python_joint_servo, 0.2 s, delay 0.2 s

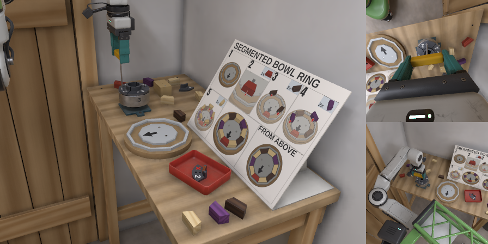R joints -18 106 87 97 -106 -91 -9, 715 -253 194, 0 0 -100, 94 34 0, 75. Torso joints 357. Base. Camera -337 -327 527, 87 -11 -48, -11 -99 4
arm.servo_j([-0.317, 1.849, 1.517, 1.687, -1.853, -1.590, -0.162])
arm.gripper.move(0.075)
torso.move(0.357)
base.move(0.000, 0.000, 0.000)

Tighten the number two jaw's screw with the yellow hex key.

arm.servo_j([-0.322, 1.898, 1.560, 1.690, -1.896, -1.546, -1.050])
arm.gripper.move(0.065)
torso.move(0.355)
